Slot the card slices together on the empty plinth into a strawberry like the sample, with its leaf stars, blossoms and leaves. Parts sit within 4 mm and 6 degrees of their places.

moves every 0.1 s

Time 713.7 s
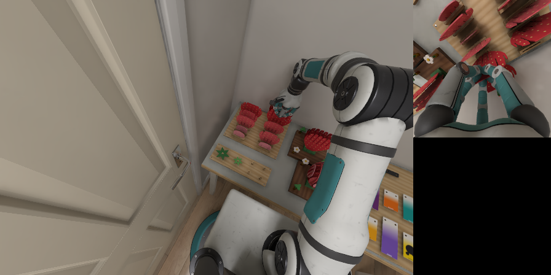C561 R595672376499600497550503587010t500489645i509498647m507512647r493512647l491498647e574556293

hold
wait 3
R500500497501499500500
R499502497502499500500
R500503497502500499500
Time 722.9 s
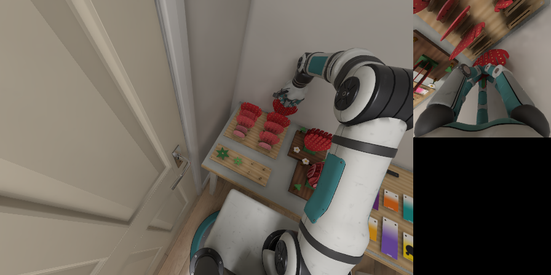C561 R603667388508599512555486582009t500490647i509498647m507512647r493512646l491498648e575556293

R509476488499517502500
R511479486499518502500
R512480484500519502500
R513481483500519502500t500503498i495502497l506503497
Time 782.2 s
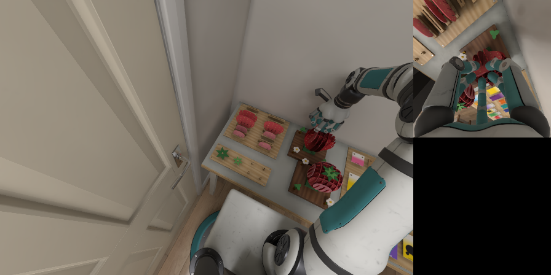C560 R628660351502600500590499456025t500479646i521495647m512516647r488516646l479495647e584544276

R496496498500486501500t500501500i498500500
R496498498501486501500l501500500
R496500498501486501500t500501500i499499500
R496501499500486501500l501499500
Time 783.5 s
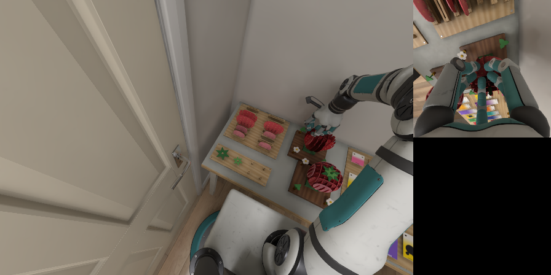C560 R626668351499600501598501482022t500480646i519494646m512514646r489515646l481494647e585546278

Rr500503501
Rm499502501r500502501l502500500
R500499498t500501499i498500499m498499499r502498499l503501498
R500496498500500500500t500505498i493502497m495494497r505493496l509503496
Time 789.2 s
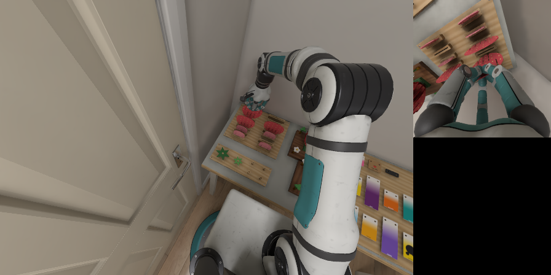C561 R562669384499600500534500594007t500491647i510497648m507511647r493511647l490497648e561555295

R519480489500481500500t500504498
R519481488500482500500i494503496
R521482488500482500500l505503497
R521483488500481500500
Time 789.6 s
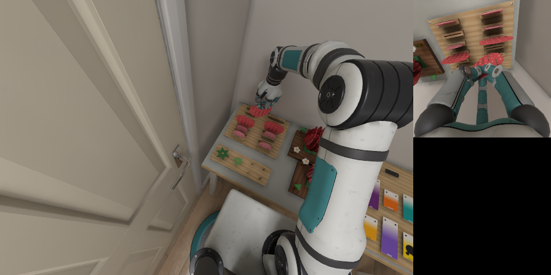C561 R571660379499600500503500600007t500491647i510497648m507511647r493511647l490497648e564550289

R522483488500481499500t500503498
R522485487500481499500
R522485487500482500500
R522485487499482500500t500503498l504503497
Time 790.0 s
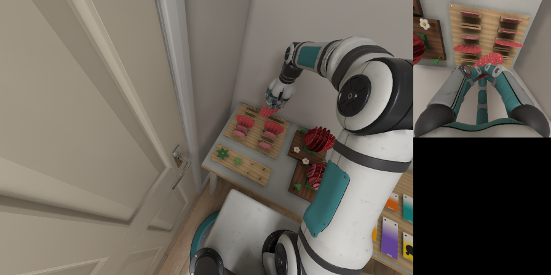C561 R581653374500600500474500597007t500491647i510497648m507511647r493511647l490497648e567545284

R523486487499481500500i495504497
R523487487500481500500l504504497
R524488487500482500500t500503498
R524487487500482500500
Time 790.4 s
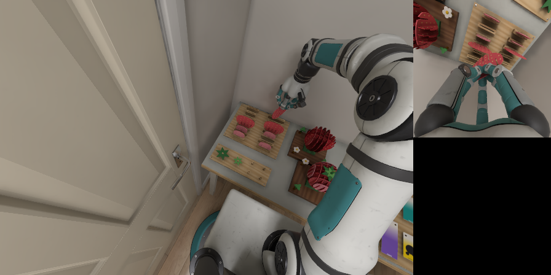C561 R590649370500600500451500587007t500491646i510497648m507511647r493511647l489497647e570543279

R523488487500481500500
R523488486500481499500
R524488486500482499500
R524489486500482500500
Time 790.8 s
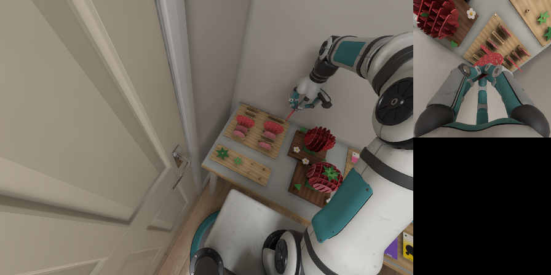C561 R601643364500600500426500567007t500491646i510497648m507511647r493511647l489497647e573540274

R527489485500483500500l503504497
R530488483500486500500i496504497
R537486479500492500500
R544485476
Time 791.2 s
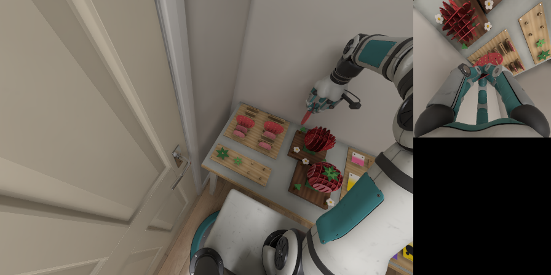C561 R615638356500600500414500550007t500491646i510497648m507511647r493511647l489497647e576538270

R547487475
R547490474t500502498
R547495475i496505497
R544501476
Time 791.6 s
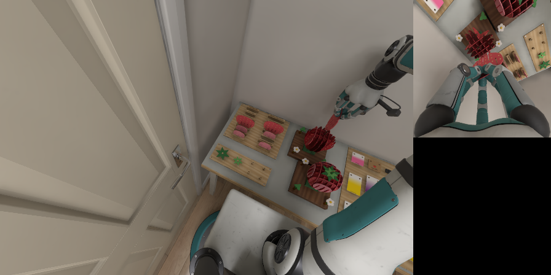C560 R633634347500600500413500550007t500491646i510497648m507511647r493511647l489497647e582538266

R533511481
R520518488
R509517494
R502511498i497505497
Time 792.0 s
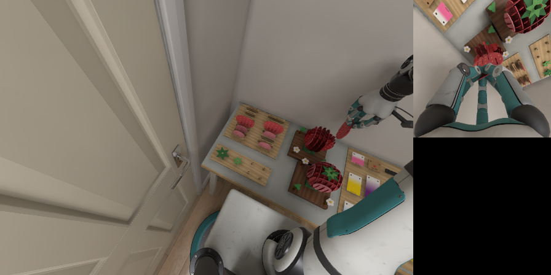C560 R646641340500600500414500550008t500490645i510497648m507511647r493511647l489497647e587540266

R500505499
hold
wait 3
Rl503505498
R499499499
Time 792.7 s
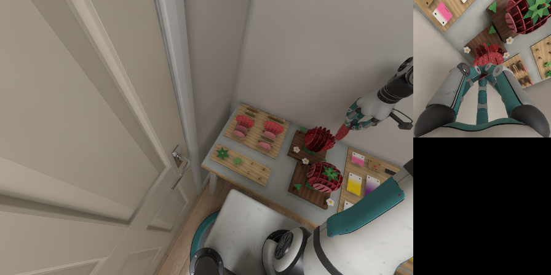C560 R646642340500600500414500550008t500490645i511497647m507511647r493511647l489497647e587540267

hold
hold
hold
R500499499l502505498
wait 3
R502505503499499501500
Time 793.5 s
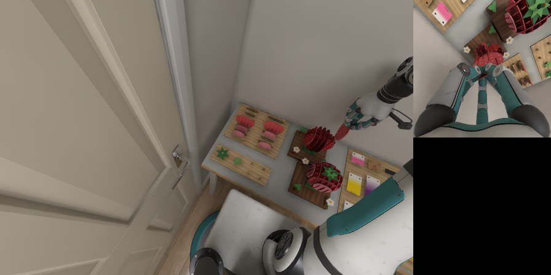C560 R646642340500600500414500550008t500490645i511497647m507511647r493511647l489497647e587540267

R504510506497499502500
R503511504
R501509500
R500507497
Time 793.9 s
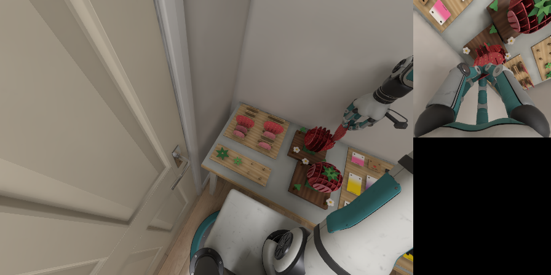C561 R647646342498600497413500549008t500490645i511497647m507511647r493511647l489497647e589544270

R501507497
R501510497
R500513498
R500514498
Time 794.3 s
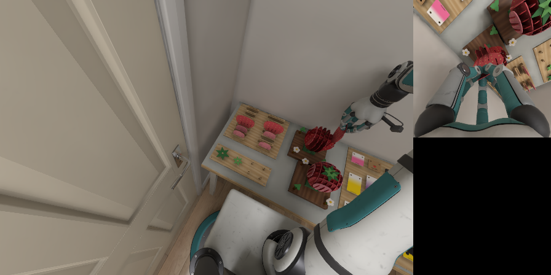C560 R647651342498600497413500549008t500490645i511497647m507511647r494511647l489497647e591544272

R499514498
R499511498
R499507499i498505498
hold
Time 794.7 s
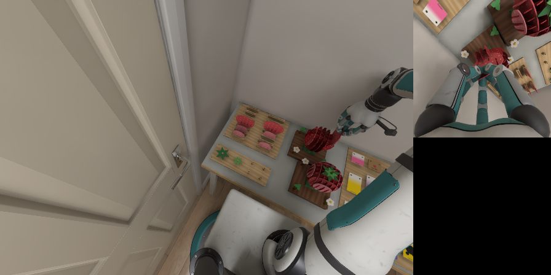C560 R647655341498600497413500549008t500491645i511497647m507511647r494511647l489497647e592546273

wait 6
Rt500502499
hold
hold
hold
hold
hold
R502502500498500502500
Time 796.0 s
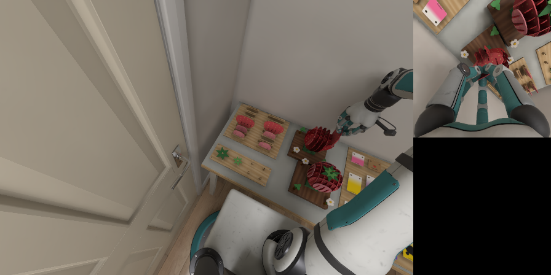C560 R647656342498600497413500549008t500490645i511497647m507511647r494511647l489497647e592546273

R503505502497500504500
R502506502498500503500
R500505499
R498505496502500498500
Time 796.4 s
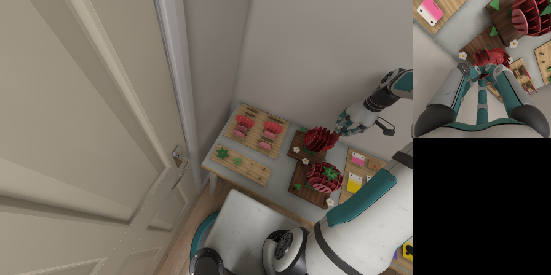C561 R647658342494600494413498549008t500490645i511497647m507511647r494511647l489497647e594549275

R497506494505500497500
R496508493506500496500l501505498
R496512493506500496500
R496513496503499497500
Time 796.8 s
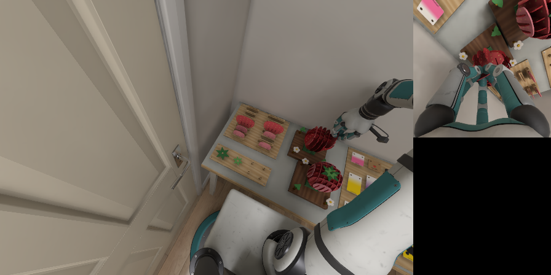C560 R646663340500600502413499549008t500490645i511497647m507511647r494511647l489497647e592545272

R498512499t500501498
R499508500
R500503499
hold
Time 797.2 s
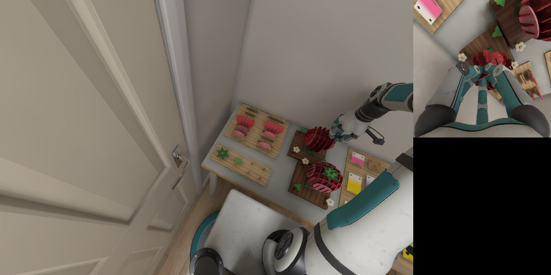C560 R646666340501600502413500549008t500490644i511497647m507511647r494511647l489497647e592546273

hold
hold
Rl502505498
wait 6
Rt500501500i499505498m498495497r502495497l501504499
Rt500495501i505503499m500499498r500499498l495502500
R501499499t500490501i511501500m503503499r496503499l489501501
Rt500488501i513500501m504504500r495504500l488500501
Rt500492501i511498501m504504500r495504500l490499501
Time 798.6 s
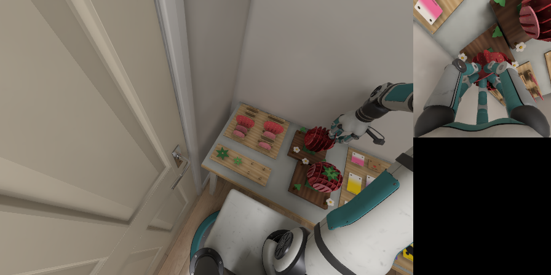C560 R646666340501600502413500549018t500482645i518498647m509514646r491514646l482497647e592546273

Ri506497500m504503500r496503500l495498500
R500495499t500500501i501498500m501501500r499502500l499498500
R500487499t500501500i498499500r500501500l502499500
R501484498500504500500i497500500
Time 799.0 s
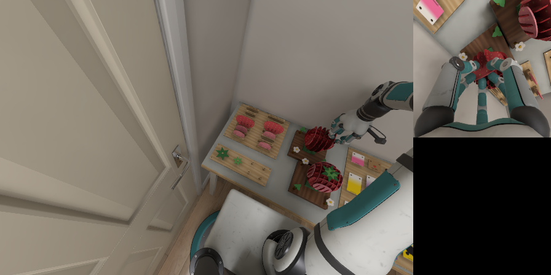C561 R646663340501600502413500549025t500478646i523495647m512516646r488516647l478495647e591545272

R501488496500510500500t500501500i497500500r500499500
R502493495499514501500l502500499
R502497496499515501500
R502500496499515501500t500501500i499499499l501499499
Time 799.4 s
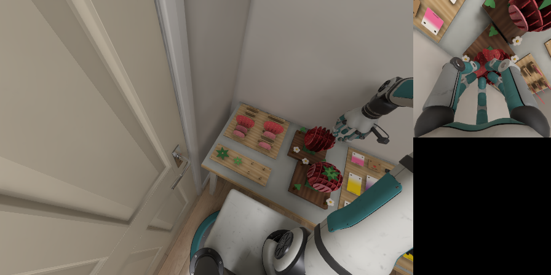C560 R647660339501600501422500562024t500479646i520495647m512516646r488516647l480495647e591544271

R502501495499516501500l501499500
R502504496500513500500i499499499l501499500
R501510498i499499500
R499513499500501500500
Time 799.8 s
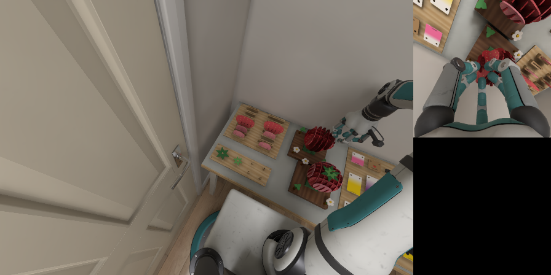C560 R648662338501600500436500577023t500480646i519494646m512516646r488514646l481494646e592545271

R499514500
R499513500r501502500
R499510499r501503501
R499505499
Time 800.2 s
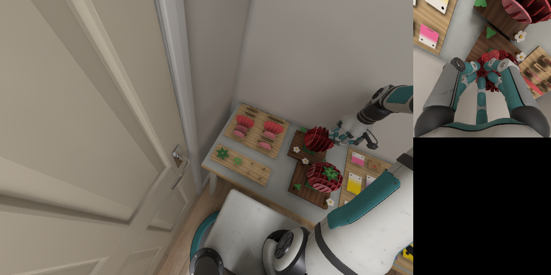C560 R647667338500600500436500577022t500480646i518494646m511516646r488514646l481494646e593547273

Rr501504501
Rr501504501
R499500499
hold
Rt500499500i501500500m501501501r500505502l499500500
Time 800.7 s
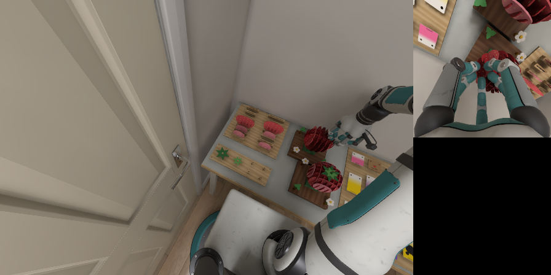C560 R647668338500600500436500577023t500480646i518494646m512516646r488514646l481494646e593547273

R500498499r500506502
R499492500500502500500
R496481501500507500500r500506501
R490475504500512500500r500502500
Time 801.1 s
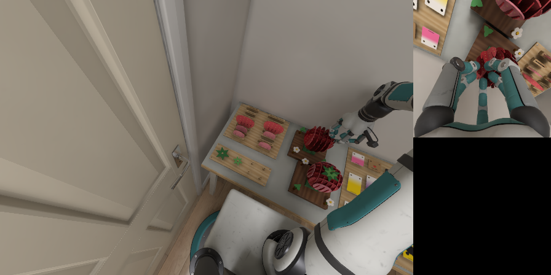C561 R646663339500600500442500581027t500479646i519494646m512517647r489520648l480494646e592545272

R482476508500515500500m500500499r499498499
R475481512500517500500r499497499
R471487514500518500500r500497499
R469492515500518500500
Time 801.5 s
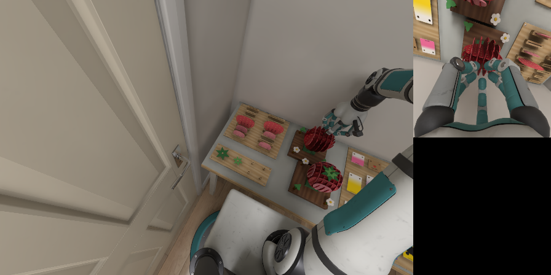C560 R635656345501600500465500594026t500479646i519494647m512517646r488518647l480494646e586542271

R469495515500518500500
R469497515500518501500r500499500
R469499515501518501500
R469501515501518500500
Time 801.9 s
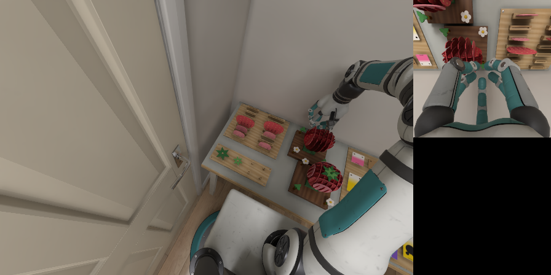C561 R621655352501600500492500600025t500479646i519494647m512517646r488517647l480494646e581541273

R469503514500518500500
R469504514500518501500
R469505515500518501500
R470507515501518500500
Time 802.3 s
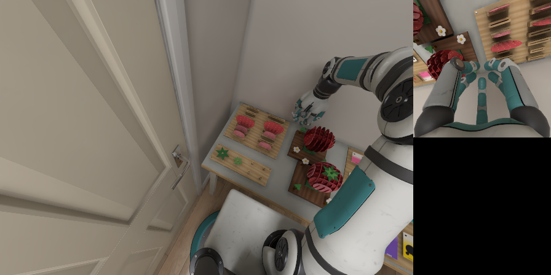C561 R607657359500600500520500598025t500479646i519494647m512517646r488517647l480494646e576542277

R470509514501518500500
R471511513500518500500
R472513513500518500500
R477517511501514501500
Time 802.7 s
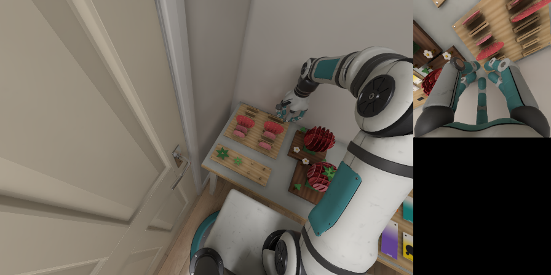C561 R594663366501600500546500589025t500479646i519494647m512517646r488517647l480494646e572545282

R483521508501507501500
R490519504
R496514501500501500500
R500508499
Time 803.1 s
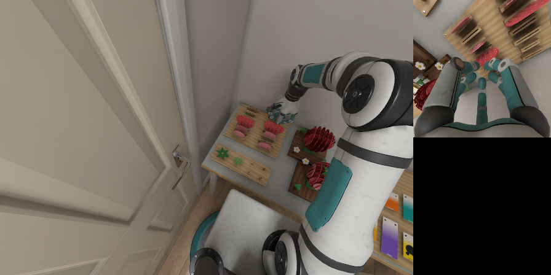C561 R590671368500600499550500587025t500479646i519494647m512517646r488517647l480494646e571549287

hold
hold
hold
R500507498
R501515498501499501500
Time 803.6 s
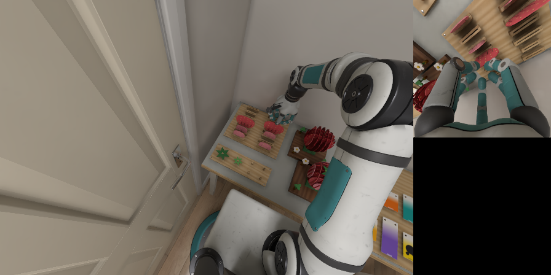C561 R590673368500600500550500587025t500479646i519494647m512517646r488517647l480494646e572549288

R501518499
R501516499
R501512498
R501508498
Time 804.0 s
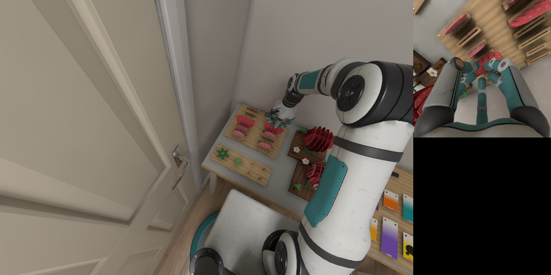C561 R590680368499600500549500587025t500479646i519494647m512517646r488517647l480494646e573552291

R501505500
R501504501
hold
hold
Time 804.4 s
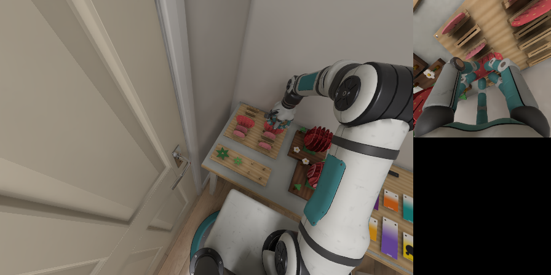C561 R591682368499600500549500587025t500479646i519494647m512517646r488517647l480494646e573554292

hold
hold
Rt500501500i498501500m499499500r501498500l502500500
Rt500504500i495502500m497497500r503496500l505501500
hold
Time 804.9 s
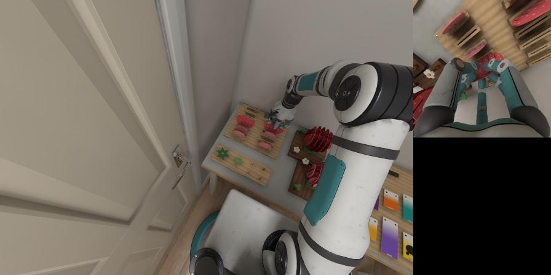C561 R591682368500600500549500587021t500481646i517495647m511515646r489515647l483494647e573554292

Rt500504500i495501500m497496500r503496500l505501500
Rt500504500i495501500m497496500r503496500l505502500
Rt500504500i495501500m498496500r503496500l505502500
Rt500504500i495502500m497496500r503495500l505502500
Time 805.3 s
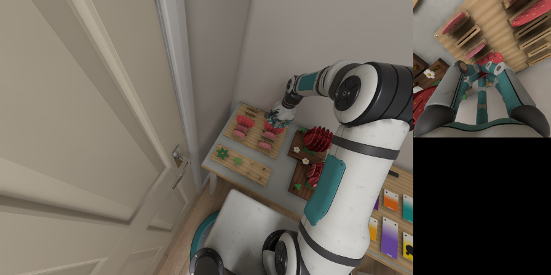C561 R591682368500600500549500587012t500486646i512495647m508512647r492511647l487495647e573554292

Rt500504500i494502499m497495499r500500499l506502499
Rt500505500i494503499m500500499l506503499
Rt500505500i492503501l508503501
Rt500506499m501500499l508503501
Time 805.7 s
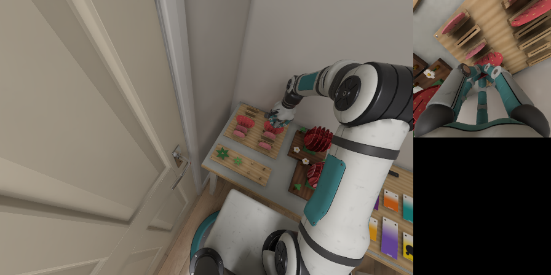C561 R591682368500600500549500587011t500488648i510497649m508512647r492513647l490497649e573554292

Rt500507499i493502500
R501497499t500505497i492502495m499496498r501496498l508502495
R500487499t500506496i490503493m497494497r503494497l509503493
R502475497i491502494
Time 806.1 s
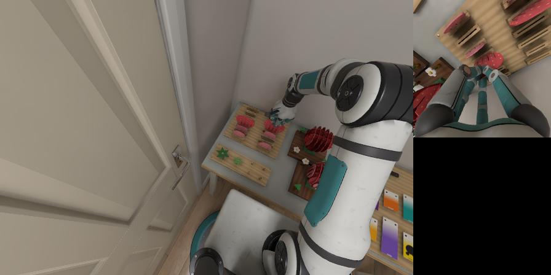C561 R591679368499600500549500587010t500490648i508498650m508513647r492513647l492498650e573553291

R507465492
R515461488
R522461483500501500500t500504498m498495498r502495498l508502496
R526464479i492503496
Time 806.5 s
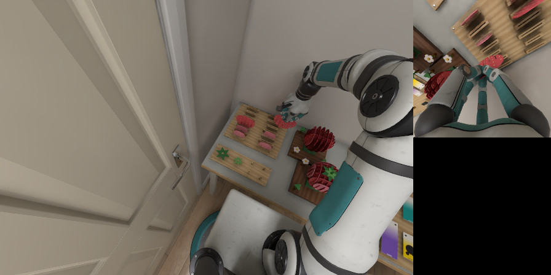C561 R598662363500600501550499587010t500490647i508498649m507512646r493512646l492498649e573545281

R529466476t500504497
R531467475i493503496l508503496
R532468475
R532471474l507503496
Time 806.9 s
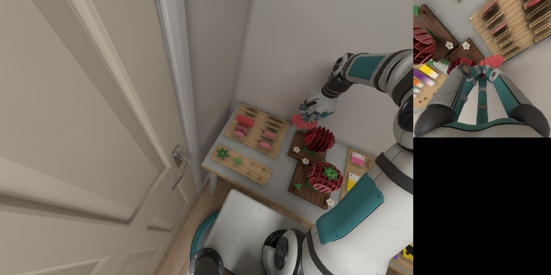C560 R612648352499600501550499587010t500489647i508498649m507512647r493512647l492498649e575538270

R533473473499501499500
R534475473t500504498
R534479474
R532486475i493504496l507504496
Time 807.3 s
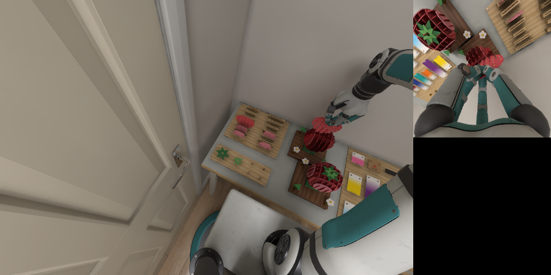C560 R626638341500600500550500586010t500489647i508498649m507512647r493512647l492498649e577535262

R524497481
R516508487
R508511493i494504496l506504496
R502508497
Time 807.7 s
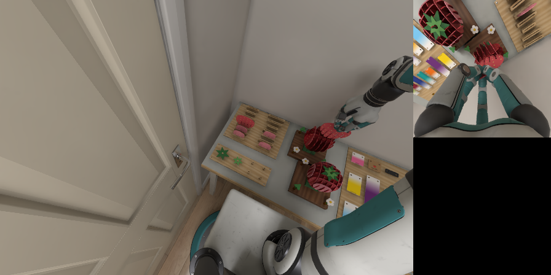C560 R632641336500600500550500586010t500489647i508498649m507512647r493512647l492498649e579535261

R499504499t500503497
hold
hold
hold
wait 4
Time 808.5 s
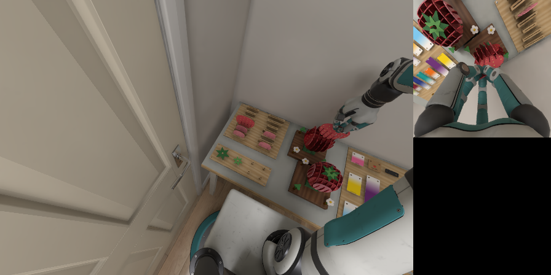C560 R632642336500600500550500586010t500489646i508498649m507512647r493512647l492498649e579535261

R503500499496499506500
R506502500493498510500
R506505499495499508500
R502506497499500504500
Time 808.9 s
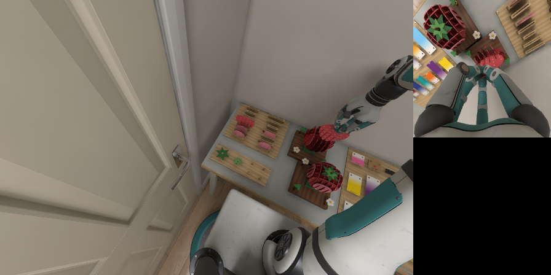C561 R633644336489599493548511587010t500489646i508498649m507512647r493512647l492498649e584539266

R499506496
R499507497
R500508498
R500508499
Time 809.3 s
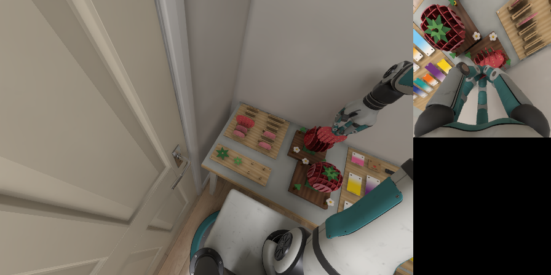C560 R633647336489599494548511587010t500489646i508498649m507512647r493512647l492498649e585540267

R499510498t500503498
R499513498i495505497
R499514499
R500514499
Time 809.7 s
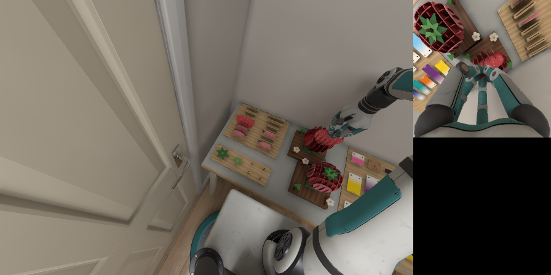C560 R633653336489599493548511587010t500489646i508498649m507512647r493512647l492498649e586541268

R500511499l505505497
R500507500
R500504499
R500501499
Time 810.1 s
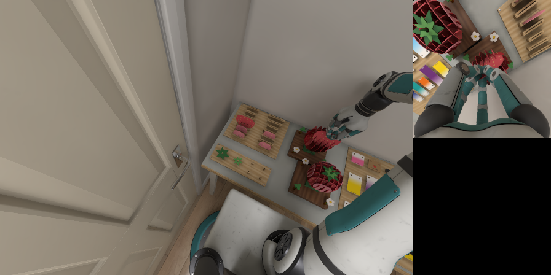C560 R633656336489599493548511587010t500489646i508498649m507512647r493512647l492498649e587542269

hold
hold
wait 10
R503504496503500504500
R505508495504501506500
